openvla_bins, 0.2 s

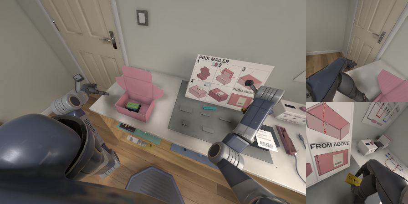R 561 59 599, -2 54 84, 98 -14 11, 13, tips 15 26 124, 15 64 125, 7 45 62, -10 43 56, -22 41 51. L -308 -73 602, 47 -9 88, 80 46 -39, 96, tips 15 12 123, 21 -106 124, 4 -106 125, -13 -107 122, -28 -104 102. Base. Head 22 50. Camera 588, 0 -64 -77

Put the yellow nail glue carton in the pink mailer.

106 120 120 128 123 122 0 128 128 128 128 128 128 128 128 128 128 128 128 128 128 128 128 128 128 128 128 128 255 128 128 128 128 128 128 128 128 128 128 128 128 128 128 128 128 128 128 128 128
